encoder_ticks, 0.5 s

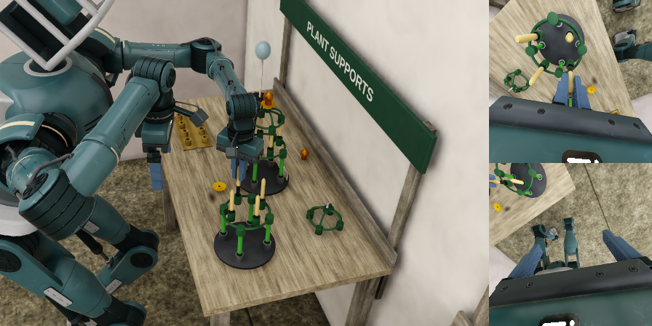R joints 133 55 -95 125 -53 100 -108, 300 -198 1061, 0 0 -100, 0 -100 0, 110. L joints 87 15 -85 88 87 -94 136, 459 10 868, 0 1 -100, -89 46 1, 9. Torso joints 298. Base. Camera 454 -1026 1740, 1 78 -63, 100 1 4
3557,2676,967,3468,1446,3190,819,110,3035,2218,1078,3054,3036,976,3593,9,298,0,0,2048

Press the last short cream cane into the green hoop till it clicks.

3555,2676,966,3465,1445,3190,817,110,2993,2218,1053,3051,2992,1014,3591,0,297,0,0,2048
